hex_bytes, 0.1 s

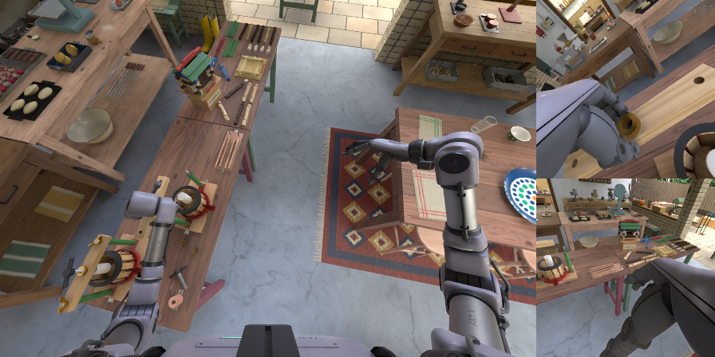R 292 523 245, -42 87 -25, -51 0 86, 96, tips 15 -12 123, 26 105 124, 5 106 125, -16 106 122, -40 102 103. L -481 730 152, 1 100 -1, 99 -1 -14, 31, tips 15 -23 124, 23 -70 125, 5 -70 125, -12 -42 56, -28 -39 51. Base. Head 0 69. Camera 981, 0 93 36, 100 0 0

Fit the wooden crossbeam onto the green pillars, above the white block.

8008008008008008000008008008008008008008008008008008008008008008008C38C078D7E5802845D33800800800800800800800800800800800800800800800800800800800800
